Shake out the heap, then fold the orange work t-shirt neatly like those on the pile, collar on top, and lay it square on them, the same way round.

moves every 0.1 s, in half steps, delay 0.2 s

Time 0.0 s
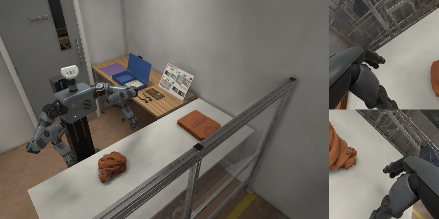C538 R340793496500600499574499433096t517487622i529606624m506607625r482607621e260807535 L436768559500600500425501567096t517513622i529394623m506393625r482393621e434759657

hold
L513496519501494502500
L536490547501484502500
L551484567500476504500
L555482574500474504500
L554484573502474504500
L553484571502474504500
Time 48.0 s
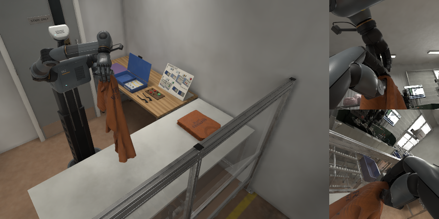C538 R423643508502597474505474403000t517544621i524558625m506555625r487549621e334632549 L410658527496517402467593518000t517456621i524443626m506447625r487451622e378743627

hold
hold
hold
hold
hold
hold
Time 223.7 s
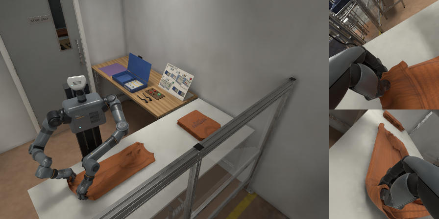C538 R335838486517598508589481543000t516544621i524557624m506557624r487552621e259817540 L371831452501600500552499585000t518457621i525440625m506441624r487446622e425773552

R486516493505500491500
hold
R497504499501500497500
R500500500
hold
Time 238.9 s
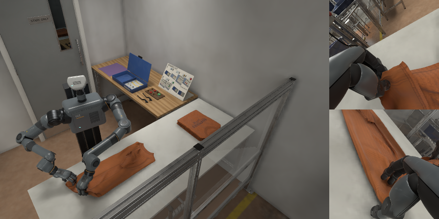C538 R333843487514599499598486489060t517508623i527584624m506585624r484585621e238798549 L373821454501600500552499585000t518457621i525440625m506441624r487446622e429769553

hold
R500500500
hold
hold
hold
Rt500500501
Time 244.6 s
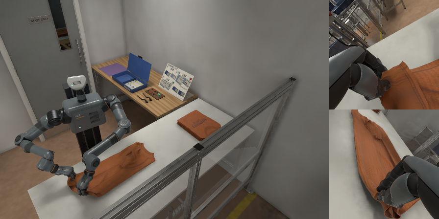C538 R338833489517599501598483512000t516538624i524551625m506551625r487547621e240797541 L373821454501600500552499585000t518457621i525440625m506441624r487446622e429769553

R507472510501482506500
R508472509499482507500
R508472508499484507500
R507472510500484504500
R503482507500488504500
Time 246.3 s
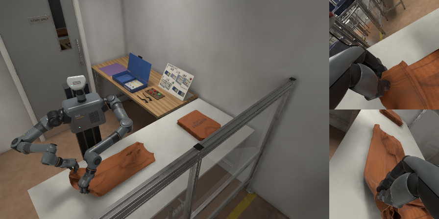C538 R344819497503600507592495538000t516538624i524551625m506551625r487547621e246790524 L377817457501600500553500585000t518457621i525440625m506441624r487446622e435767556

R524468529508486509500 L530472524501504502500
R524468529508486509500 L532472523
R526468530508486509500 L533472525500502500500
R528470529507486510500 L533472525500502500500
R528470529507488510500 L530472524501504502500
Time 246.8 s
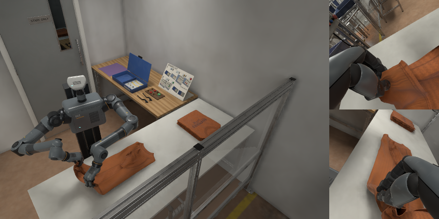C538 R350810505492599513587500549000t516538624i524551625m506551625r487547621e254787513 L386810464500600500555500583000t518457621i525440625m506441624r487446622e444765562

R528470529504492509500 L531472526499502503500e529486527
R531470530499494507500 L534470529495500504500e536488537
R533472531496494506500 L535472530494500507500e535496539
R535472530496494506500 L535472530495500509500e533496540
R534472529496494506500 L533472529494500507500
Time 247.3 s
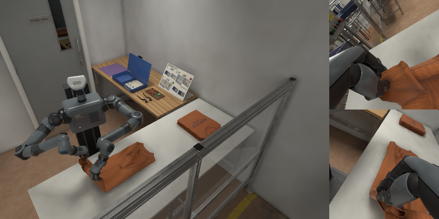C538 R357803512484598514583506556000t516538624i524551625m506551625r487547621e264786505 L394803470498600497556504583000t518457621i525440625m506441624r487446622e451763569

R534472527496496506500 L533474529496500506500
R534472527496496506500 L533472529496500506500
R533472529496494506500 L534472529494500507500
R533472531496494506500 L535472530494500507500
R534472529496496506500 L535472530494500507500
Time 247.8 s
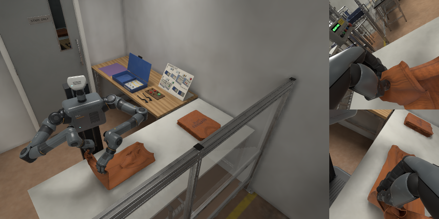C538 R367795520476597509579514560000t516539624i524551625m506551625r487547621e280782495 L403795479491599491556512582000t518457621i525440625m506441624r487446622e460762582

R534472529496496506500 L534472529494500507500
R533472529496494506500 L533474529496502506500
R533472529496494506500 L533474529496502506500
R534474529497496508500 L534472529494500507500
R534474529497496508500 L534472529495500509500
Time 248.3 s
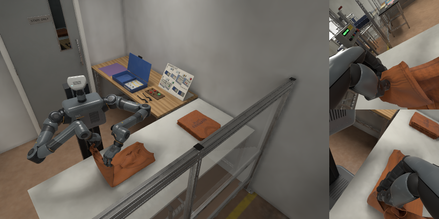C538 R375788527471596505575520563000t516539624i524551625m506551625r487547621e294778491 L411788486485598487555519581000t518457621i525440625m506441624r487446622e464761592

R533476529496494506500 L534476529495500509500e511492545
R533492529493496505500 L535494530494500507500e510498548
R535512530491498504500 L535512530492500508500e511502554
R536522532489498505500 L535524530493500510500e505512552
R536522532489498505500 L538522531493500510500
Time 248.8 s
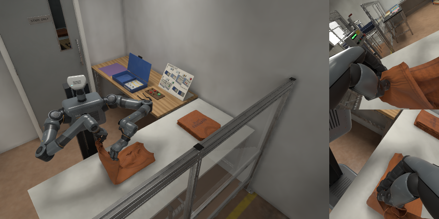C538 R385784536464593498571529564000t516539624i524551625m506551625r487547621e313772490 L421785494478596481553529580000t518457621i525440625m506441624r487446622e468760607

R536524532489498505500 L536524532493500510500
R534526533489498505500 L536526532492500508500
R536522532489496505500 L535522530492500508500
R536522532489496505500 L535524530493500510500
R536522532489498505500 L538524531493500510500m500511495
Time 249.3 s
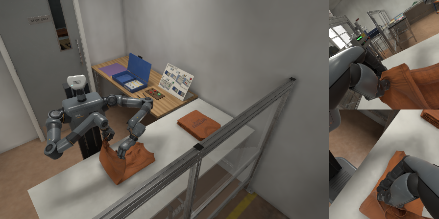C538 R395790544459590487568539562000t516539624i524551625m506551625r487547621e326768493 L431791502470592474550538577000t518457621i525440625m506441625r487446622e469764620

R534524533489498505500 L536524532493500510500
R534524533489498505500 L536524532493500510500
R533522529491498504500 L533522529492500508500e495508533
R521512517495500502500 L521512517495500504500t503475487
R507504506497500499500 L507504506
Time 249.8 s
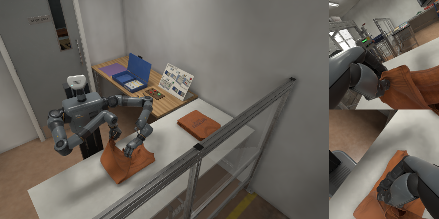C538 R405797552455586478564549559000t516539624i524551625m506551625r487547621e340766499 L440797511463587468547548575000t518457621i525440625m506441625r487446622e467767631

hold
hold
Li498522491
hold
hold
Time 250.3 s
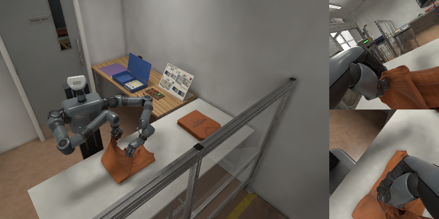C538 R405797553455586477564549559000t516539624i524551625m506551625r487547621e341766499 L441798511463587467547548574000t518457621i525440625m506441625r487446622e467767631

hold
Lm500512495
hold
hold
Lr500502499
Lt503474487
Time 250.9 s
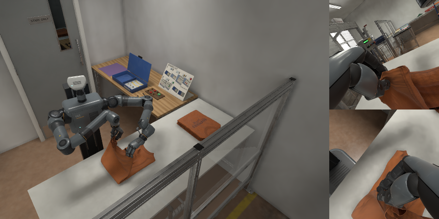C538 R406797553455586477564549559000t516539624i524551625m506551625r487547621e341766499 L441798511462587467547548574000t518457621i525440625m506441625r487446622e467767631

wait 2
R497498499 L499500498i498523490 B500500501
L497500497 B500500503
R497500497501502502500 L496498495500502500500 B500500506
R497500497 L496498495 B500500509
R498500495 L495500493501502502500 B500500512
R495500493500502500500 L492500491501502502500 B500500515
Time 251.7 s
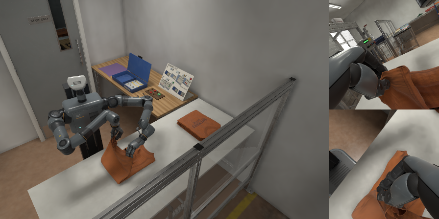C538 R405797553455586477564549559000t516539624i524551625m506551625r487547621e342766499 L442797511463587467547548574000t518456621i525439626m506441625r487447621e467768632

R492500492500504500500 L487500486500504500500 B500500517
R491500489500506500500 L481500482499506498500 B500500518
R489500485498506501500 L477500477498506501500 B500500519
R486498482498506501500 L477498473498506501500 B500500520
R486498482500508500500 L477500473500508500500 B500500522
